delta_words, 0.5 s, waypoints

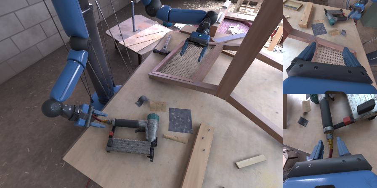R -207 608 352, 69 71 15, -13 31 -94, 44. L 249 457 650, -47 57 -68, -82 0 57, 88. Camera 647, -2 76 65, 100 3 0

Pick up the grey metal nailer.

R left 2 up 13 tipaway 0 open 14 L right 0
